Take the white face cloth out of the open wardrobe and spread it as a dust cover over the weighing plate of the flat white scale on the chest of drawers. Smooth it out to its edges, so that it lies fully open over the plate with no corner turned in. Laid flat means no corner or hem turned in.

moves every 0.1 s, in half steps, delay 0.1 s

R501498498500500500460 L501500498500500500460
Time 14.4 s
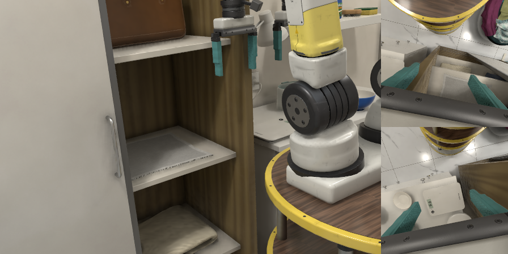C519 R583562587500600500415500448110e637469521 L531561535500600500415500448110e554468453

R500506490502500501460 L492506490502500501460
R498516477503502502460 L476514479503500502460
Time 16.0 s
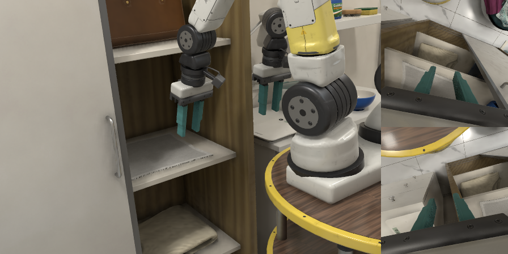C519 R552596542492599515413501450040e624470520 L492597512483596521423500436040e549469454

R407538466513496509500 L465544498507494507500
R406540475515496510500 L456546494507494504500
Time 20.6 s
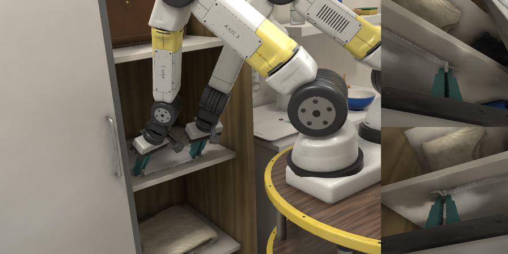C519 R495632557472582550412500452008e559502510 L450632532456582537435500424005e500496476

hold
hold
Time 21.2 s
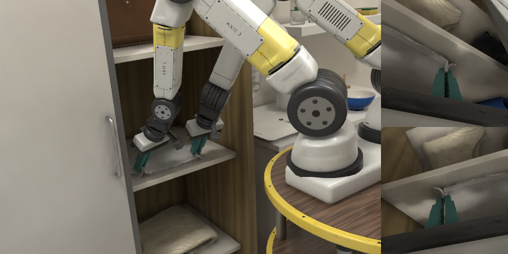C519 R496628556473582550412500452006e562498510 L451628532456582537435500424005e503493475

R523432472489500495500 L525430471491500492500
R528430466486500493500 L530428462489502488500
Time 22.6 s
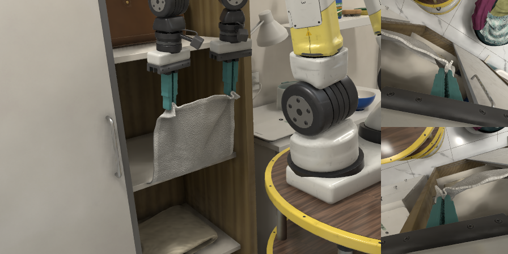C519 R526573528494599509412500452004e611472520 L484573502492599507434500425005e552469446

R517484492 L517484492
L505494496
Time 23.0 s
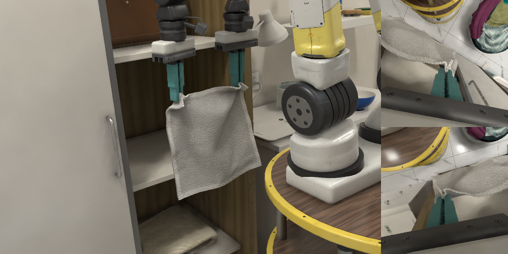C519 R530569525497600505412500452004e615471520 L488569500496600504435500424005e554469444

hold
hold
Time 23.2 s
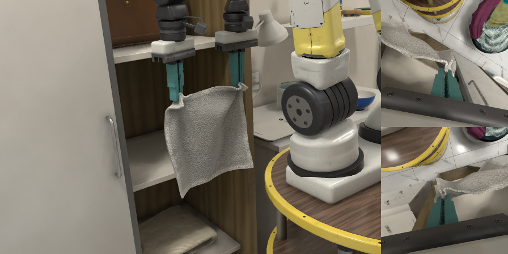C519 R530569526498600505412500452004e615471520 L488569499496600504435500424005e554469444

hold
hold
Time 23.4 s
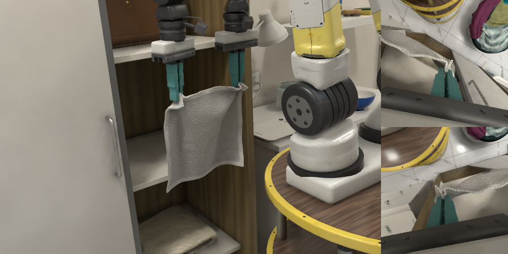C519 R530569526497600505412500452004e615471520 L488569499496600504435500424005e554469444

hold
hold
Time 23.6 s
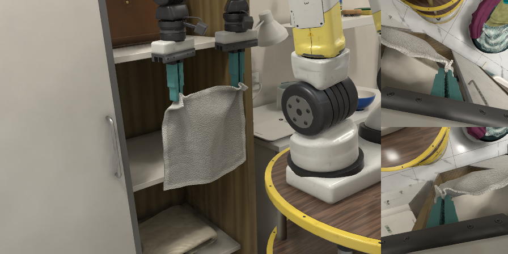C519 R530569526497600505412500452004e615471520 L488569500496600504435500424005e554469444

hold
hold
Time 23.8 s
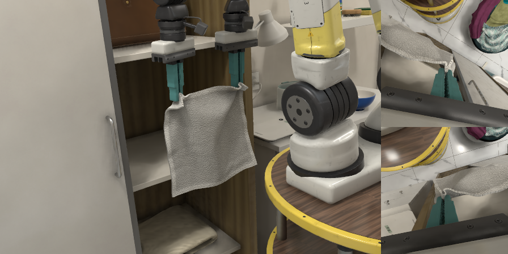C519 R530569526497600505412500452004e615471520 L488569500496600504435500424005e554469444

hold
hold
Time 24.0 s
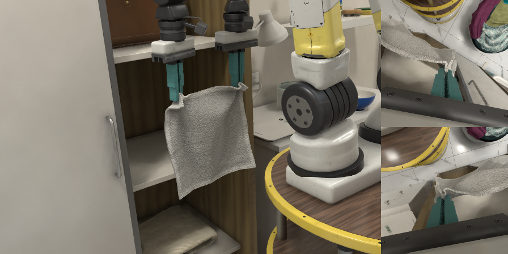C519 R530569526497600505412500452004e615471520 L488569500496600504435500424005e554469444

hold
hold
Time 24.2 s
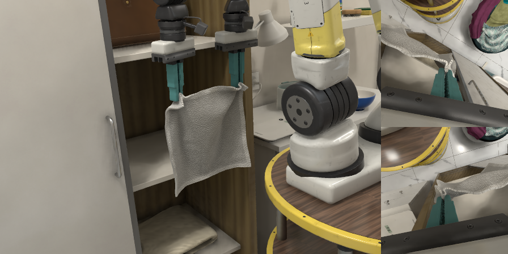C519 R530569526497600505412500452004e615471520 L488569500496600504435500424005e554469444

hold
hold
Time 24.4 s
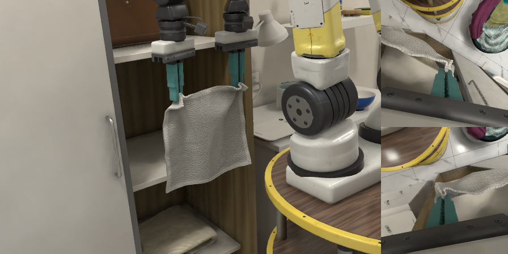C519 R530569526497600505412500452004e615471520 L488569500496600504435500424005e554469444

hold
hold
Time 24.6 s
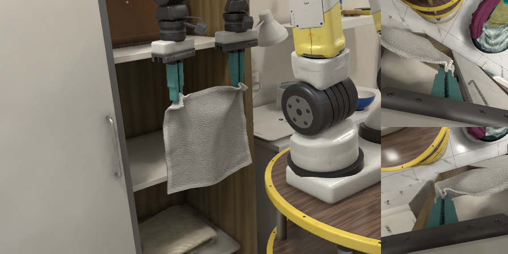C519 R530569526497600505412500452004e615471520 L488569500496600504435500424005e554469444

hold
hold
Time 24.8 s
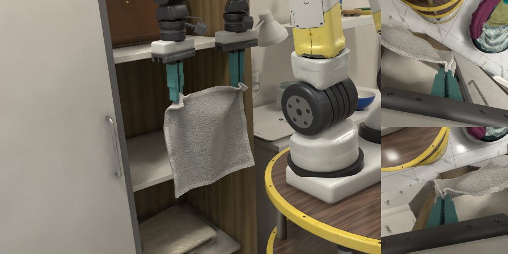C519 R530569526497600505412500452004e615471520 L488569500496600504435500424005e554469444

hold
hold
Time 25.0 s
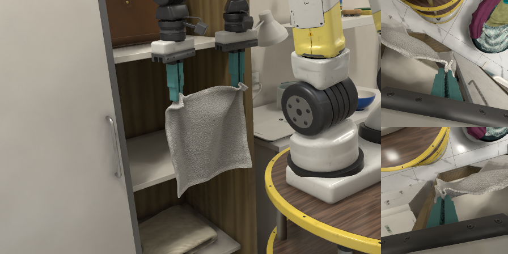C519 R530569526497600505412500452004e615471520 L488569500496600504435500424005e554469444

hold
hold
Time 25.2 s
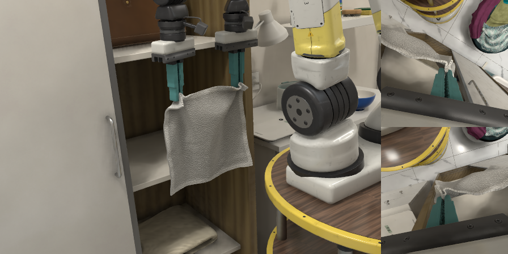C519 R530569526497600505412500452004e615471520 L488569500496600504435500424005e554469444

hold
hold
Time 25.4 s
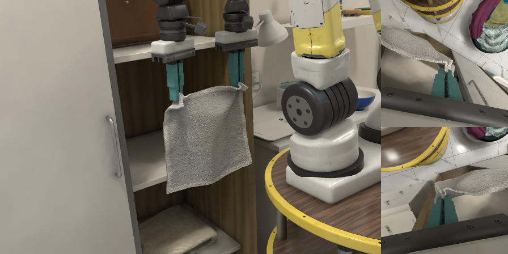C519 R530569526497600505412500452004e615471520 L488569500496600504435500424005e554469444

hold
hold
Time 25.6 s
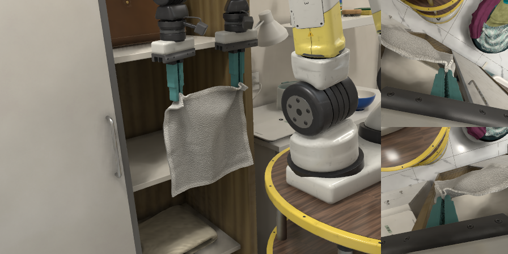C519 R530569526497600505412500452004e615471520 L488569500496600504435500424005e554469444

hold
hold
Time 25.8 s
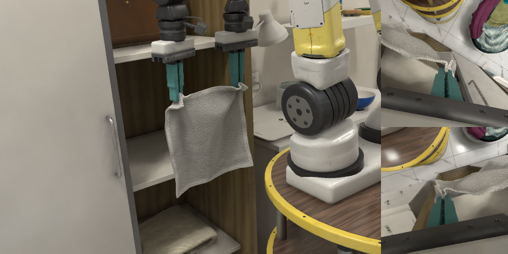C519 R530569526497600505412500452004e615471520 L488569500496600504435500424005e554469444

hold
hold
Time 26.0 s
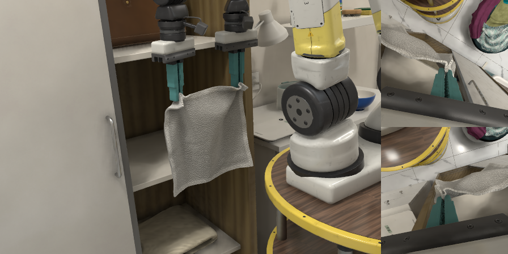C519 R530569526497600505412500452004e615471520 L488569500496600504435500424005e554469444

hold
hold
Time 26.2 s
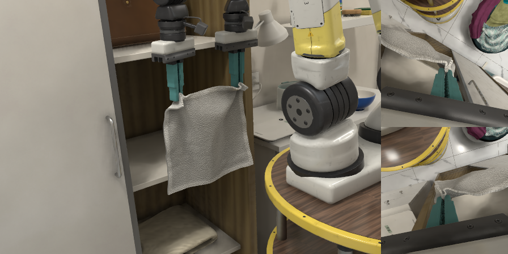C519 R530569526497600505412500452004e615471520 L488569500496600504435500424005e554469444

hold
hold
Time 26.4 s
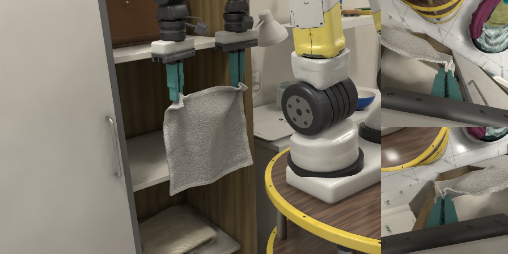C519 R530569526497600505412500452004e615471520 L488569500496600504435500424005e554469444

hold
hold
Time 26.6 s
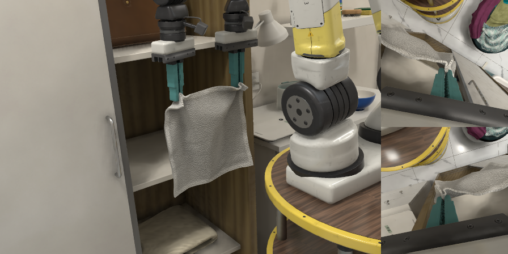C519 R530569526497600505412500452004e615471520 L488569500496600504435500424005e554469444

hold
hold
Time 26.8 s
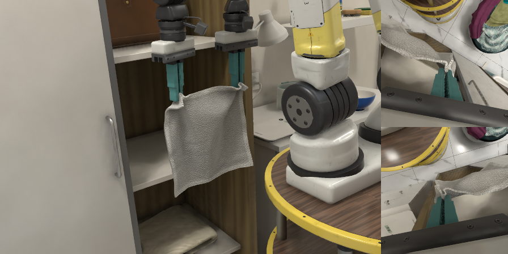C519 R530569526497600505412500452004e615471520 L488569500496600504435500424005e554469444

hold
hold
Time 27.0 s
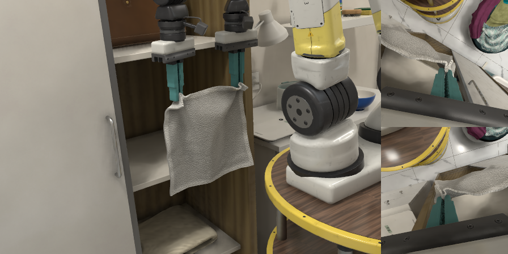C519 R530569526497600505412500452004e615471520 L488569500496600504435500424005e554469444

hold
hold
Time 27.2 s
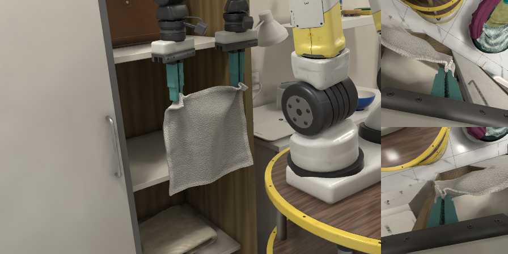C519 R530569526497600505412500452004e615471520 L488569500496600504435500424005e554469444

hold
hold
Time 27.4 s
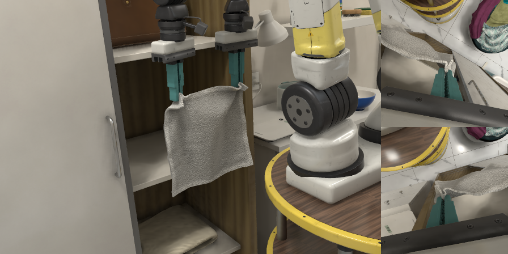C519 R530569526497600505412500452004e615471520 L488569500496600504435500424005e554469444

hold
hold
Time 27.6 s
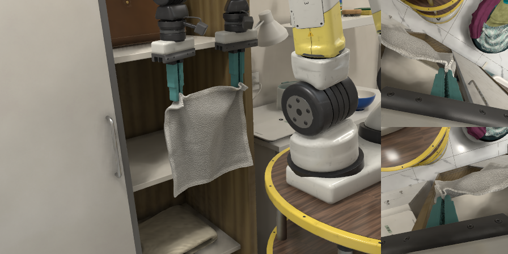C519 R530569526497600505412500452004e615471520 L488569500496600504435500424005e554469444

hold
hold
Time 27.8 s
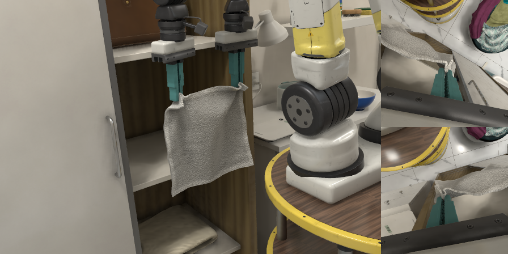C519 R530569526497600505412500452004e615471520 L488569500496600504435500424005e554469444

hold
R523500508 L525500510
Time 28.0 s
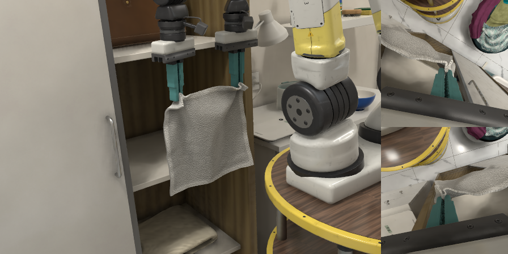C519 R530569526497600505412500452004e615471520 L488569500496600504435500424005e554469444

R547502520498500499500 L549502521498502499500
R572502532 L571502534
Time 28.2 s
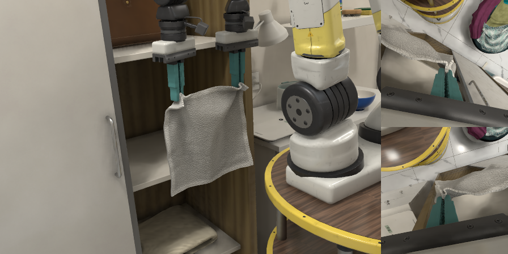C519 R531569526498600505412500452004e616471519 L489569500496600504435500424005e554469444

R588504541497500498500 L587504542498502499500
R596506543497500498500 L598506545498504496500
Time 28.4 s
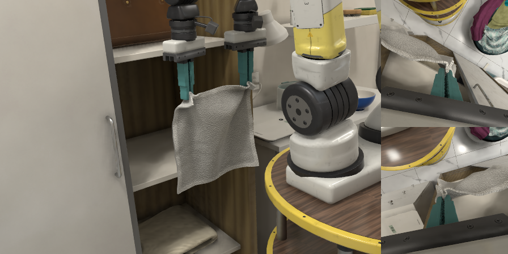C519 R539569530498600504412500452004e622469518 L497569504496600503434500425005e556469442

R598506547497500498500 L600504546
R597502549497500498500 L598502547498502496500
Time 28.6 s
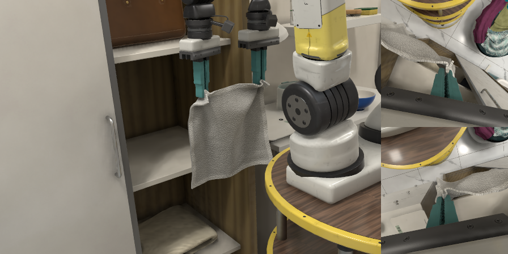C519 R549570535498600503412500452004e630468516 L507570509497600502433499426005e557469441

R597498549 L597500549
R598496552499500497500 L598498552499502497500
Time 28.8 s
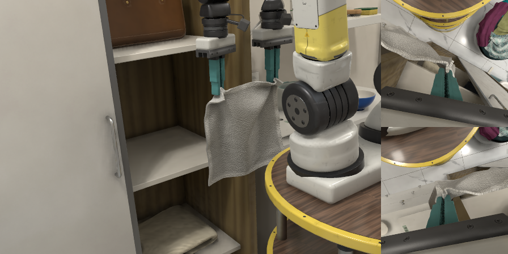C519 R560570540499600501412499452004e637468512 L518570514498600501432499426005e557469441

R595494552499500497500 L597494553499502497500
R594492554 L594490554
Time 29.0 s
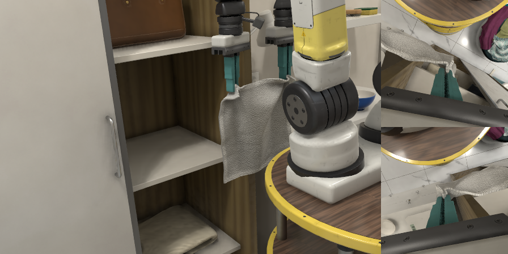C519 R571570546499600501412499452004e643468508 L529570520499600500432499427005e557469443

R593488556499500497500 L593488556
R592486557 L591486559
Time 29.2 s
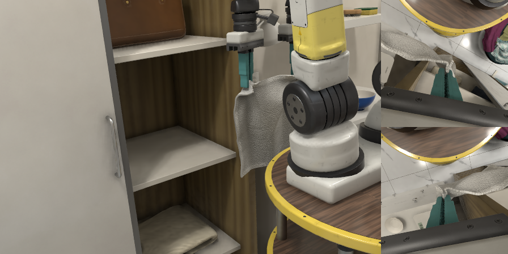C519 R581569553499600500412499452004e648468505 L539569527499600500432499427005e556468447

R586484563 L586486563
R576484573504500501500 L574486572504500501500
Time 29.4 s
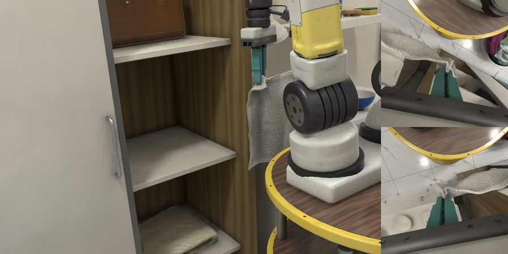C519 R591568559500600500413500452004e651469502 L549568533499600500432499427005e556468451

R563486586508500503500 L562486583507500504500
R541488596513500506500 L543488594509498508500
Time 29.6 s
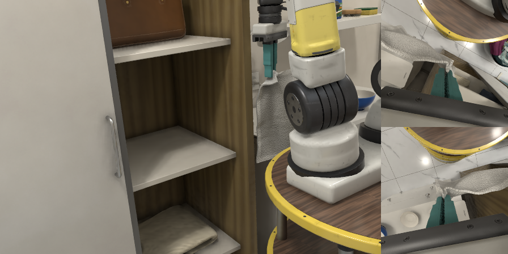C519 R598567565499600500412499452004e652469502 L556567539499600500432499427005e555468458

R523492605517500507500 L523492602512496511500
R504494609519500508500 L502494608515496513500
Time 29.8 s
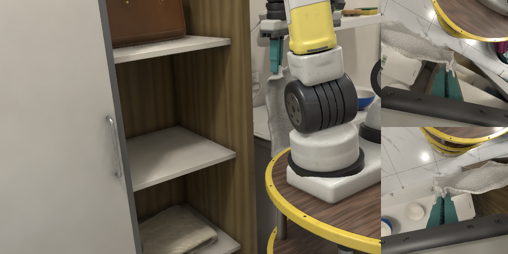C519 R605565578497600504413499451004e651469504 L563565552495600503432499426005e554468467

R489496609520500509500 L489494609516498516500
R478496608521500512500 L476496607517498518500
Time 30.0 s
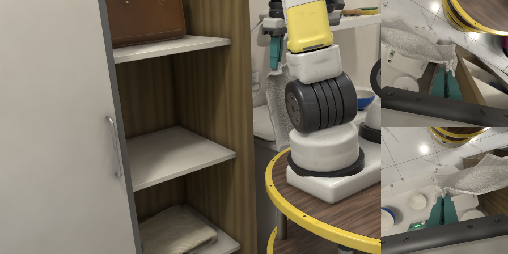C519 R606565590494599511413500451004e648468509 L563565564490599508434500425005e554469476

R469498607521500512500 L467498606517496518500
R462498607523500513500 L459500603517496518500
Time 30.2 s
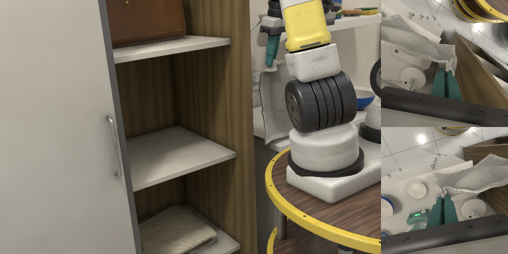C519 R604564603490598518413500451004e645469514 L561564576484598513434499425005e554471485

R455498605524500511500 L455500602518496520500
R452498603524500511500 L453498601518496520500
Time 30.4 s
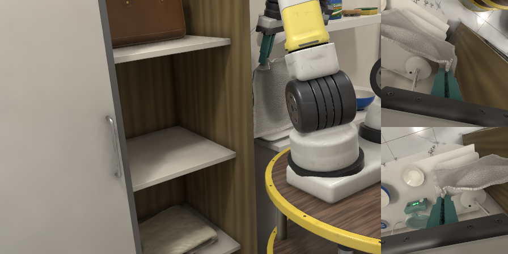C519 R600565615485596525413500451004e641470520 L557565588477596518435499424005e555474493

R452498603523500513500 L452498603517496518500
R452498603523500513500 L450498602517496518500
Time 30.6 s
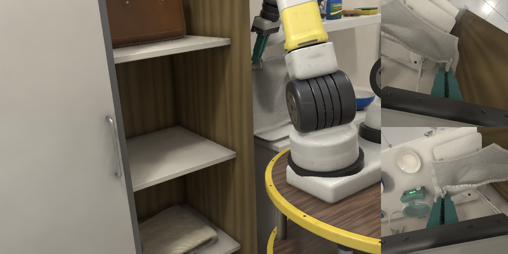C519 R595565627482593533413500451004e638471527 L553565600470592524437500423005e556477500

R454498600523500513500 L453498598517496521500
R457498589521500512500 L455496588515496520500
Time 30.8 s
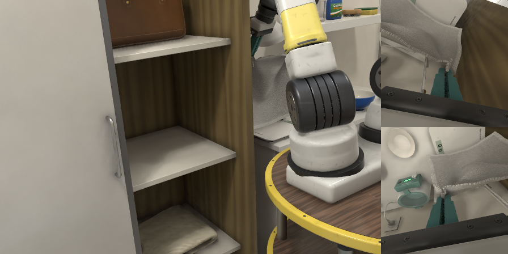C519 R591565639478589540413500451004e634473533 L548565612464589528438500421005e557481508

R465502573517500511500 L463500572513498516500
R483528529510500507500 L484528528
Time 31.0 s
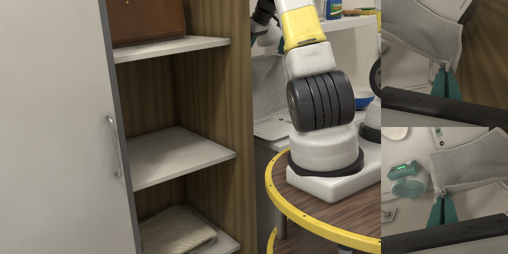C519 R587565649474585547413500451004e632475539 L543565622457584532439500420005e559485515

R506554485503500502500 L507556483502500501500
R525560445498500499500 L527560446498500496500
